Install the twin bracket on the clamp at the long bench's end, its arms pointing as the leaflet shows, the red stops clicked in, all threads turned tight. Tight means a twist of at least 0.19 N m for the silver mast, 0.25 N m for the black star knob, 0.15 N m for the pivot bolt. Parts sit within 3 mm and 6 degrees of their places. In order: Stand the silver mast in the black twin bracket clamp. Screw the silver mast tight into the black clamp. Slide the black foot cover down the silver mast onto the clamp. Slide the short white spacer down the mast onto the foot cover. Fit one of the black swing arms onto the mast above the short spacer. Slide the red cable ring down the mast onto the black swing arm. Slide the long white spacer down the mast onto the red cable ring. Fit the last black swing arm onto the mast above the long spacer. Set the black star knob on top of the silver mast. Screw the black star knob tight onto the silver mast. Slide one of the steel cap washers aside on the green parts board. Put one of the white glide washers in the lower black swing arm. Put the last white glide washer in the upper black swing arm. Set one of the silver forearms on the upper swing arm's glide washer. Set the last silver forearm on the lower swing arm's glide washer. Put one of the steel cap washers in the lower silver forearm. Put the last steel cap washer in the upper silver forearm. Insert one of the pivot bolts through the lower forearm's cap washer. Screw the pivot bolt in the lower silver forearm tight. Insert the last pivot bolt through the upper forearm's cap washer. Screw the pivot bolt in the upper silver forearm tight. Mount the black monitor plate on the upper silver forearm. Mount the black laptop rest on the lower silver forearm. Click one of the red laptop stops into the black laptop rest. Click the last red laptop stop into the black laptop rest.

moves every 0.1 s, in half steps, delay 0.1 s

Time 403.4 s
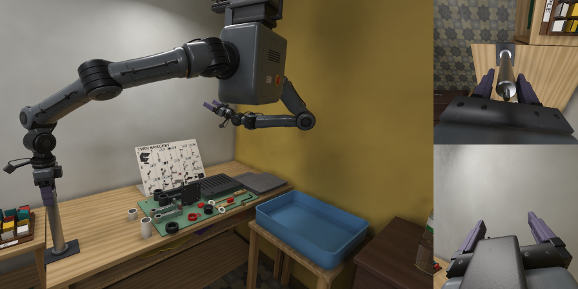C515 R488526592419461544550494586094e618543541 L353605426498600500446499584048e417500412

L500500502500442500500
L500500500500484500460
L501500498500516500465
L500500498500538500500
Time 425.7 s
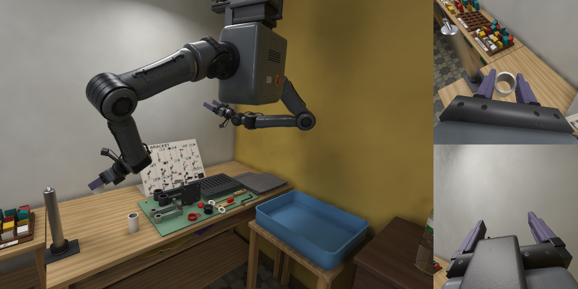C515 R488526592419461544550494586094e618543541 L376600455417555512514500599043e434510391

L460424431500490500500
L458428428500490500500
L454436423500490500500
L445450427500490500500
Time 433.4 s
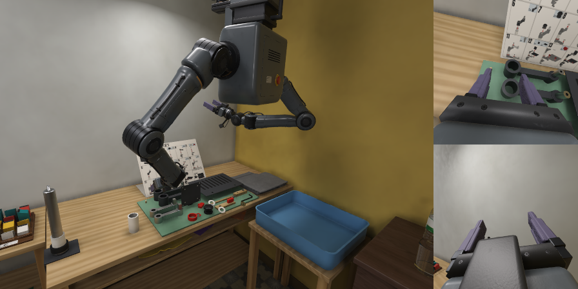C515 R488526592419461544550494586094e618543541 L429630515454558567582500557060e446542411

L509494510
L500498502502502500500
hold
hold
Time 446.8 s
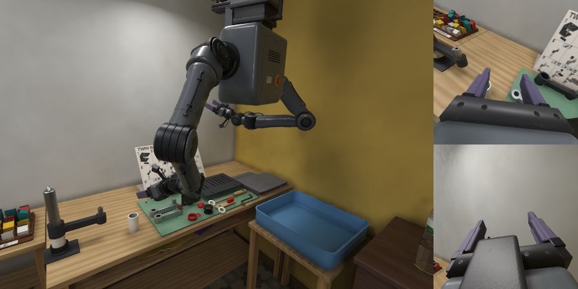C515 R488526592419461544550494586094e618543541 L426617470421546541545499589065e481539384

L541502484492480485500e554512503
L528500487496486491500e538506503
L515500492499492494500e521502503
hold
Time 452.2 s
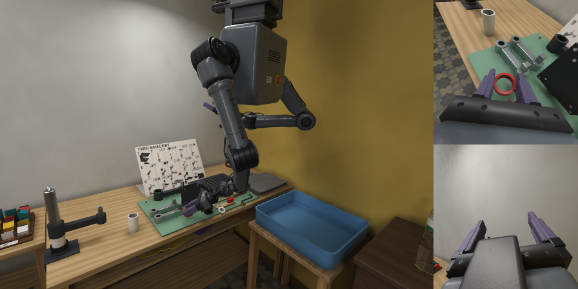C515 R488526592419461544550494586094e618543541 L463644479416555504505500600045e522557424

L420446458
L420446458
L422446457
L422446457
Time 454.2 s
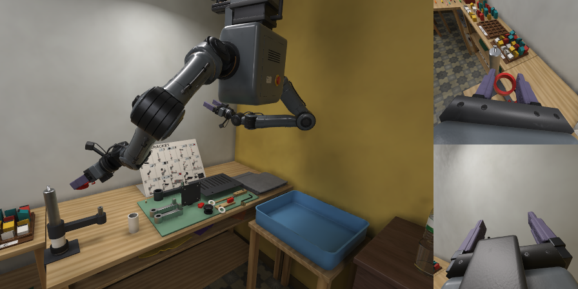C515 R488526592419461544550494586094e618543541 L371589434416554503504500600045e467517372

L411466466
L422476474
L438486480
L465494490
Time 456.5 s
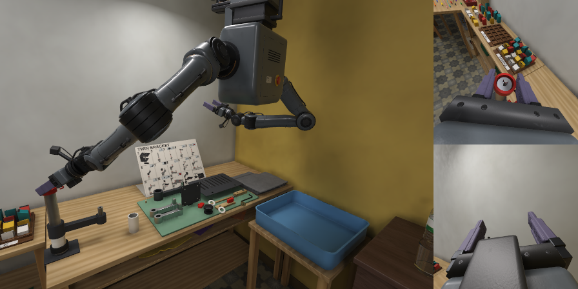C515 R488527592419461544550494586094e618543541 L349594427416554502502500600045e459521378

L502584501
L502580501
L502576501
L502564501
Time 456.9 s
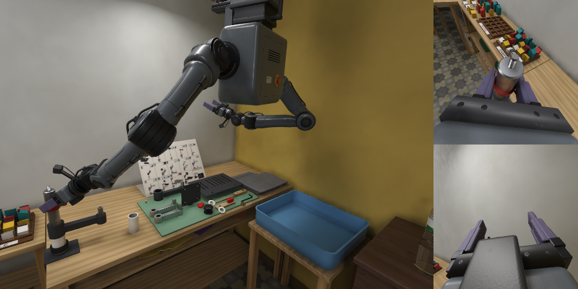C515 R488526592419461544550494586094e618543541 L349612427416554502503501600044e460533386

L502550501
L502534501
L502522501
L502512501
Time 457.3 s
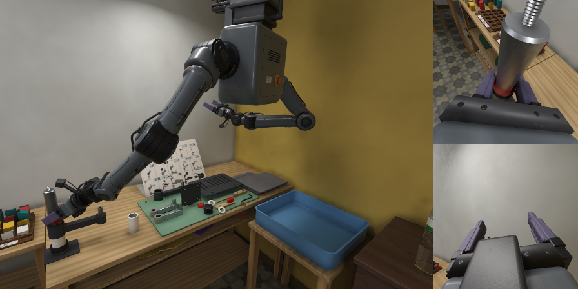C515 R488526592419461544550494586094e618543541 L349623427416554502503501600044e460540393

hold
hold
L502502501500496498500
L502502500500494498500
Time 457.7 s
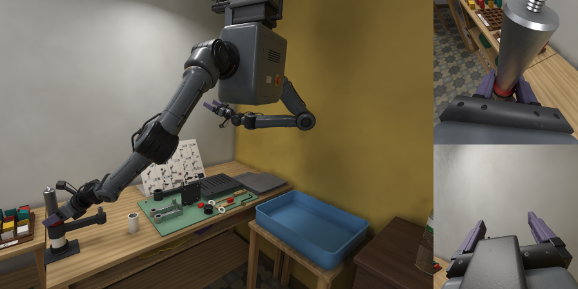C515 R488527592419461544550494586094e618543541 L349624427416555501502501600044e460540394

L502500500500492500500
L502500500502492500500
hold
hold
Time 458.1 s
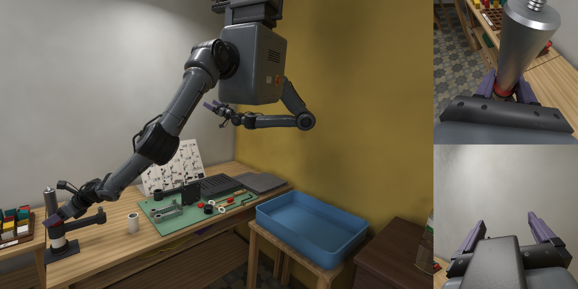C515 R488526592419461544550494586094e618543541 L349624427416555498497500600044e460541395

L502500501500500500515
hold
hold
hold
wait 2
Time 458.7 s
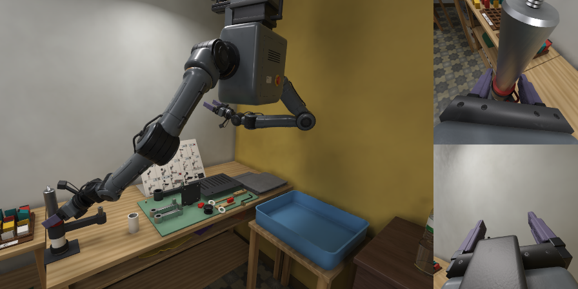C515 R488526592419461544550494586094e618543541 L350625427417555498497500600059e460541395

hold
hold
hold
L522474499e518488473
L546448501
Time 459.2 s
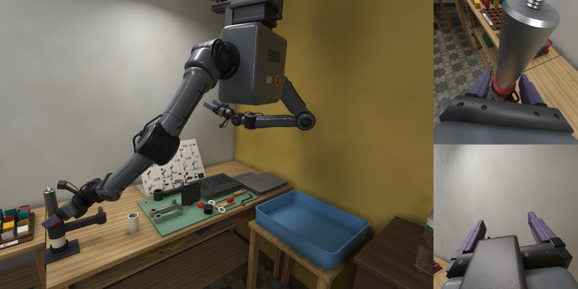C515 R488526592419461544550494586094e618543541 L350624427417555498497500600059e460541395

L558436500
L558432502
L559430504
L558432502
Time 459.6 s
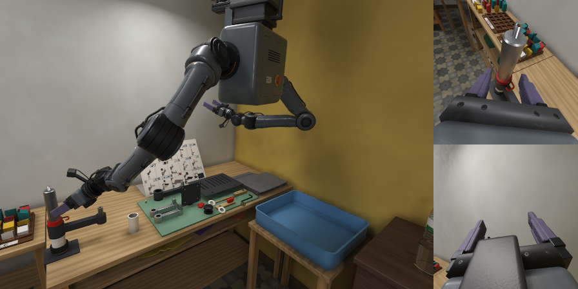C515 R488526592419461544550494586094e618543541 L363609427417555498497500600059e466528379

L552438502
L544450502
L525472502
hold
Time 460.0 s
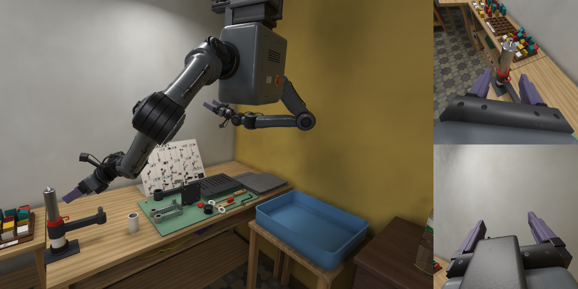C515 R488527592419461544550494586094e618543541 L373597428417555498498500600059e467518372

L500498500
hold
hold
L502508501
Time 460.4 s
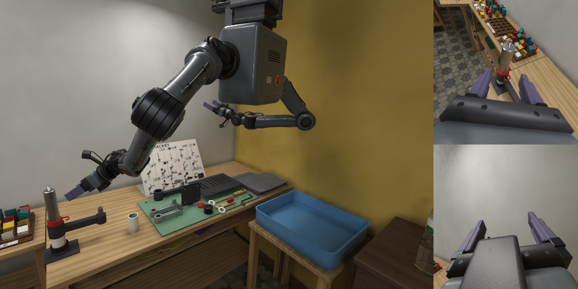C515 R488526592419461544550494586094e618543541 L374597428417555498497500600059e467518372

L512526507500502498500
L529548516499506496500
L542568529501512496500
L554584542501516498500e516548525
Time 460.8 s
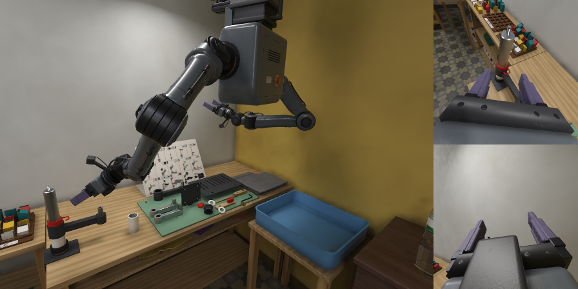C515 R488526592419461544550494586094e618543541 L378604430418557500501501600059e469521373

L566590558501518498500e514552534
L574588575500522500500e513554538
L574580585500526500500e511554543
L573568589500526502500e508548541
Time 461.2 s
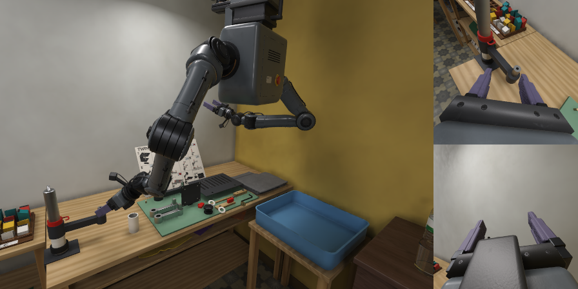C515 R488527592419461544550494586094e618543541 L393624444419557513516500599059e472533380

L566550583501524504500e506540540
L555536571501522504500e504532532
L537524551501516504500e502522524
L519512528500508502500
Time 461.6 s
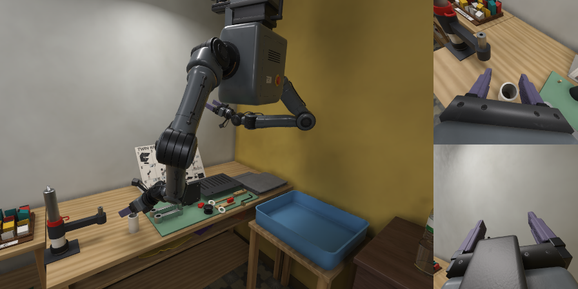C515 R488527592419461544550494586094e618543541 L407634462421555528534500594059e474543390

hold
hold
hold
hold
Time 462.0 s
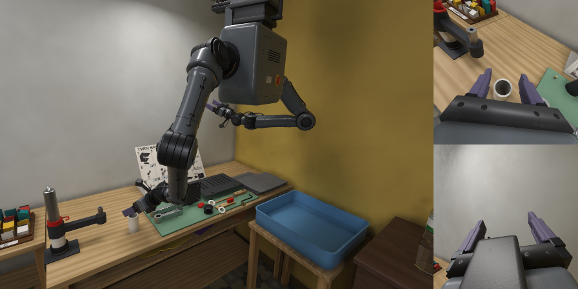C515 R488526592419461544550494586094e618543541 L408634463421555529535500594059e474544391

L501528498502502500500
L501554496
L503554497
L502538500
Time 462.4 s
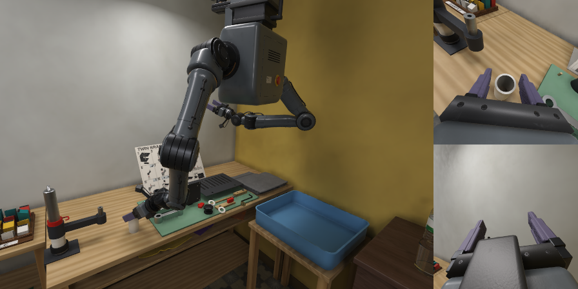C515 R488526592419461544550494586094e618543541 L408643463422554530536499593059e476548395

L500520498
L500506500
hold
L500500500
L500500500500500500495
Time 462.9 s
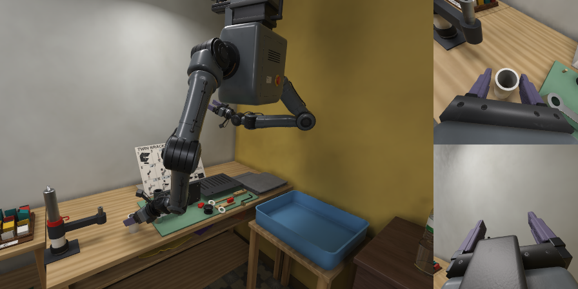C515 R488526592419461544550494586094e618543541 L408646462422554530536499593059e476549397

hold
L500500500500500500495
hold
hold
L500500500500500500495
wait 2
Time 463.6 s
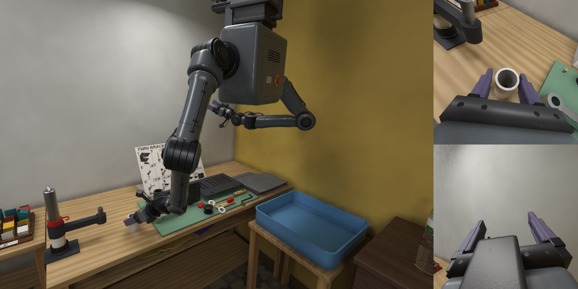C515 R488526592419461544550494586094e618543541 L408646462422554530536499593054e476549397

hold
L500500500500500500495
L500500500500500500495
L500500500500500500495
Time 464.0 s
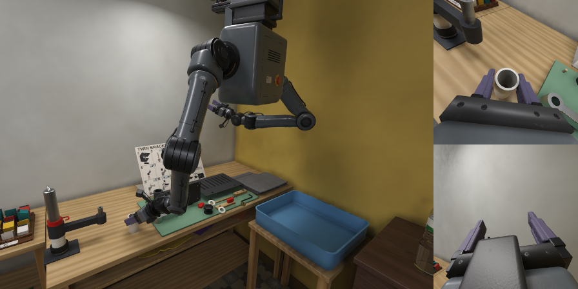C515 R488526592419461544550494586094e618543541 L408646462422554530536499593044e476549397

L500500500500500500495
hold
hold
L500500500500500500495
L500500500500500500504
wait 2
L492468502
L485432506
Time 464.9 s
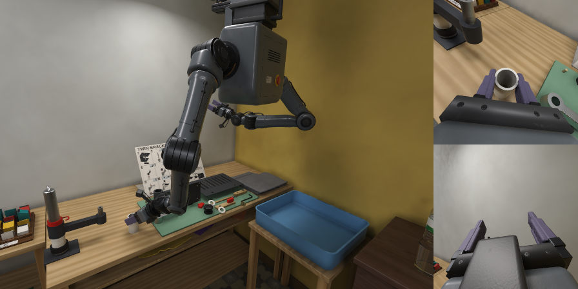C515 R488526592419461544550494586094e618543541 L408645463422555530536499593043e476549397

L471412507
L464406511
L458402514
L457402511
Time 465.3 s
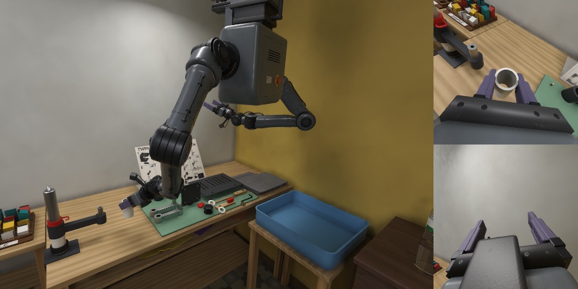C515 R488526592419461544550494586094e618543541 L400623465422555530536500593043e468538387

L455402503
L453406493
L449410484
L444414473
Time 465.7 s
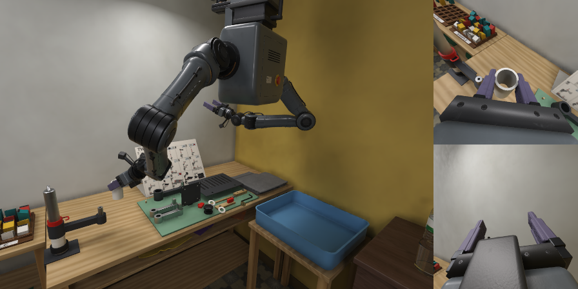C515 R488526592419461544550494586094e618543541 L391604465422555530536499593043e461528381

L441420461500496500500
L441426451500490500500
L439432443500482500500
L435436438500478500500
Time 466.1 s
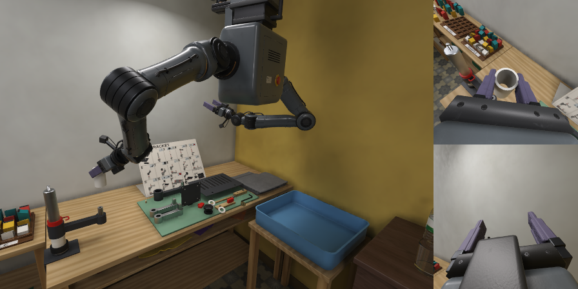C515 R488526592419461544550494586094e618543541 L377585454420555524529499596043e449502375

L432444432500476500500
L431452428500474500500
L428466425500474500500
L428478425500476500500
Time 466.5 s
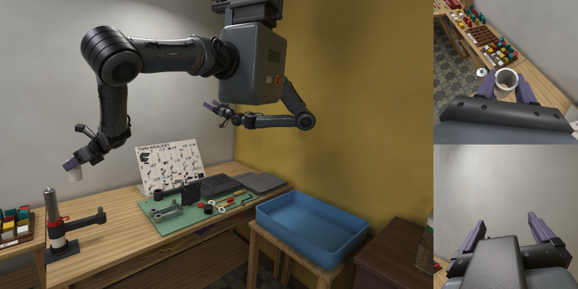C515 R488526592419461544550494586094e618543541 L363575441417554511513499599043e443488375

L436486431500478500500
L449492444500482500500
L472496470500490500500
hold
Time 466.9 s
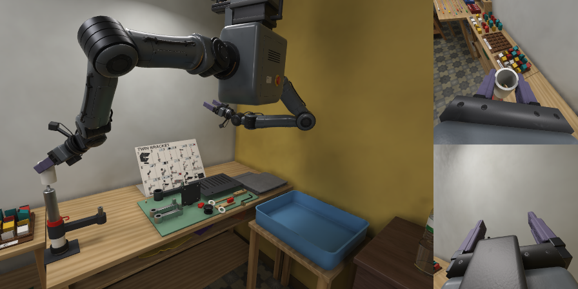C515 R488526592419461544550494586094e618543541 L350573427416554499498499600043e441483376

L500500500
hold
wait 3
L500520502
L500538502
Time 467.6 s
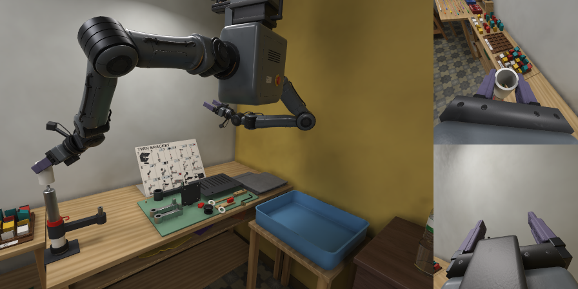C515 R488526592419461544550494586094e618543541 L350573427416554498498499600043e442486376

L502538501
L500526500
L498520499
L500518500
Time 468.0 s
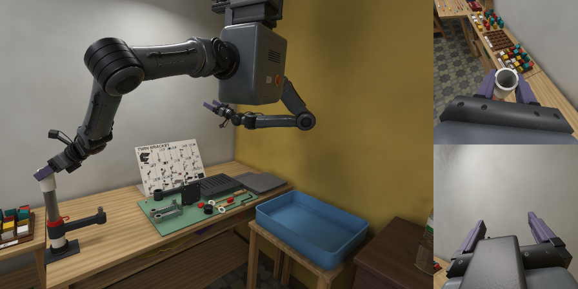C515 R488526592419461544550494586094e618543541 L350580427416554498498499600043e445495376

L500512500
L500504500
hold
hold
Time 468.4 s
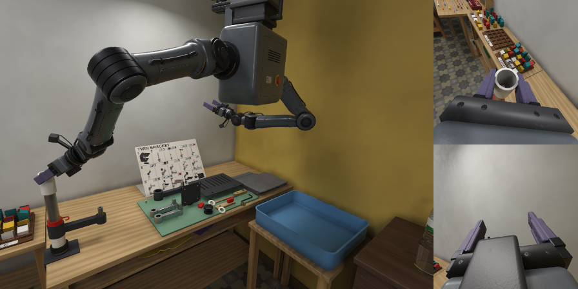C515 R488526592419461544550494586094e618543541 L350583427416554498498499600043e445497376

L500526500
L500554500
L500568502
L500570500
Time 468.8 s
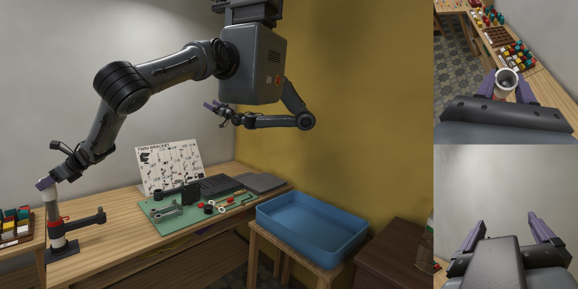C515 R488527592419461544550494586094e618543541 L350590427416555498498499600043e447504376

L500570500
L500566502
L500552500
L500536500
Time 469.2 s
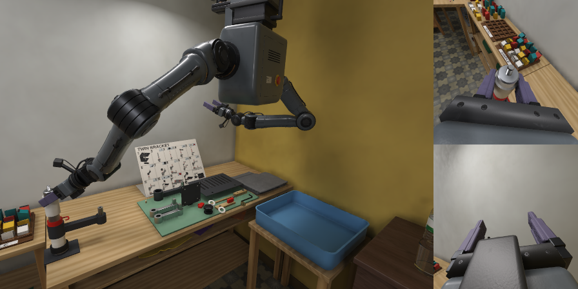C515 R488526592419461544550494586094e618543541 L350605427416554498498499600043e450519382

L500524500
L500516500
L500508500
hold
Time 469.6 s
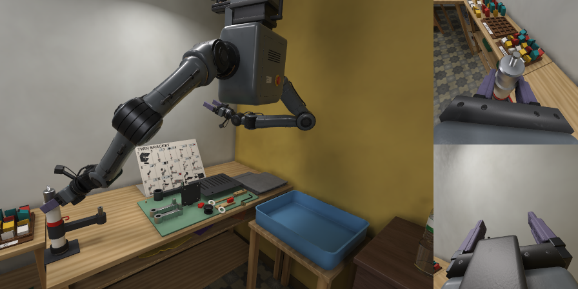C515 R488526592419461544550494586094e618543541 L350610427416554498498499600043e451524384

hold
L500500500
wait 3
L500500500500500500517
hold
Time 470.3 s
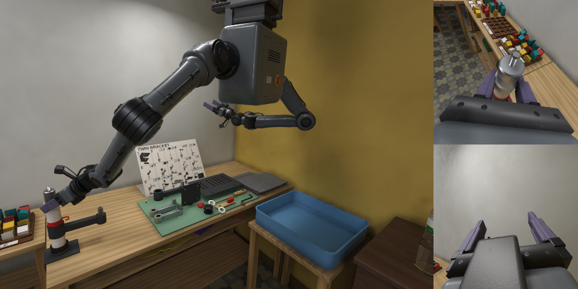C515 R488526592419461544550494586094e618543541 L350610427416554498498499600043e451524384

hold
hold
hold
hold
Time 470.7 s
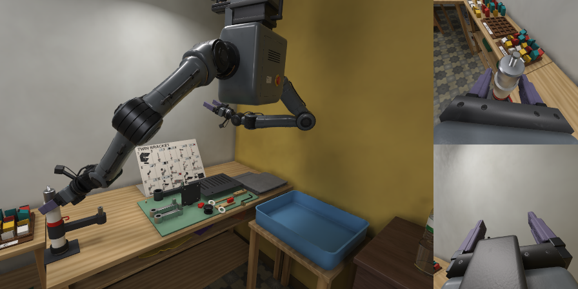C515 R488526592419461544550494586094e618543541 L350610427416554498498499600060e451524384

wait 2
L525490502
L550482502
L560482502
L561490506500500498503
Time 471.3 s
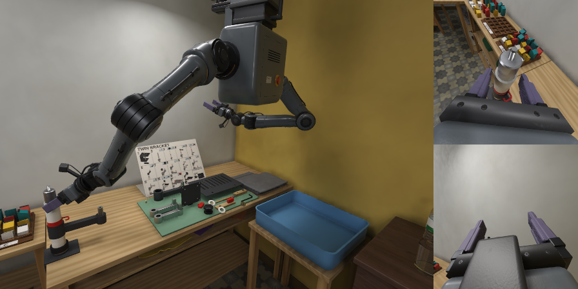C515 R488526592419461544550494586094e618543541 L355608427416554498498499600060e452521381

L568516510
L579544510
L587560512500498498500
L589560509
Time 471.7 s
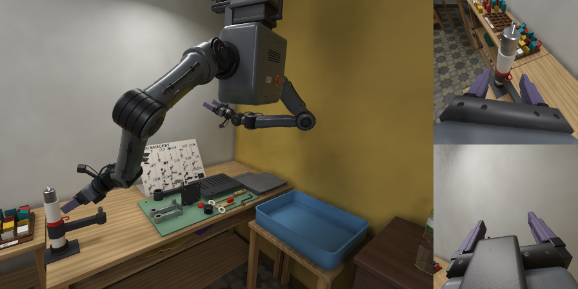C515 R488527592419461544550494586094e618543541 L371611429417555498498500600063e456520379

L586558508500502500500
L588560507500504498500
L587560510500504498500
L583558511500506498500
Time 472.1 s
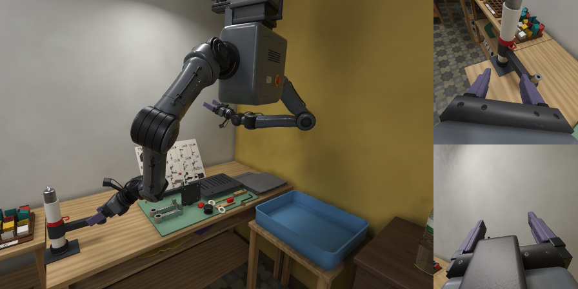C515 R488526592419461544550494586094e618543541 L390624430418557499499500600063e464529381

L574552509
L559540504500504500500
L534522504
hold
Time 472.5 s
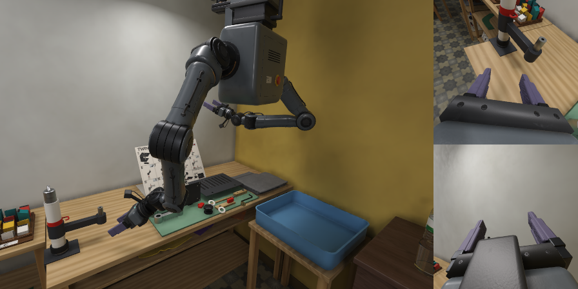C515 R488526592419461544550494586094e618543541 L406635432418557502502500600063e472537384

hold
hold
hold
B499500495
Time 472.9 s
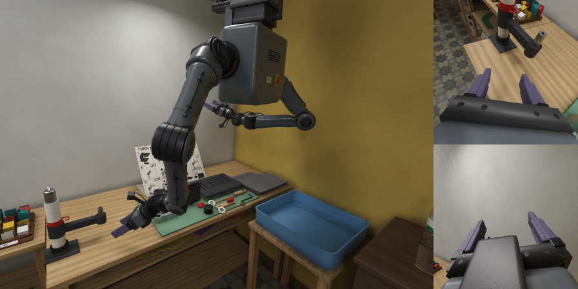C515 R488526592419461544550494586094e618543541 L408636432418557502503500600063e473538385

B497501486
B495502476
B492503466
B490504457
